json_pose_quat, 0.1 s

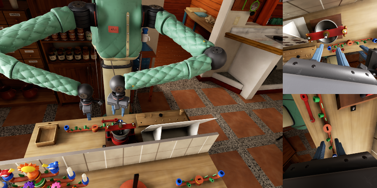R 494 -239 159, 0 0 -100, 100 -2 0, 32. L 601 -64 279, 0 -1 -100, -41 -91 1, 42. Base. Camera 1236 -127 975, -73 21 -65, 21 97 9
{"right": {"position": [0.494, -0.239, 0.159], "rotation": [0.002, 0.715, 0.699, 0.000], "gripper": 0.032}, "left": {"position": [0.601, -0.064, 0.279], "rotation": [0.003, 0.978, -0.210, 0.001], "gripper": 0.042}, "base": [0.000, 0.000, 0.000]}

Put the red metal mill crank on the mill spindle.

{"right": {"position": [0.464, -0.180, 0.141], "rotation": [0.001, 0.718, 0.696, 0.000]}, "left": {"position": [0.575, -0.007, 0.260], "rotation": [0.003, 0.996, -0.089, 0.001]}}
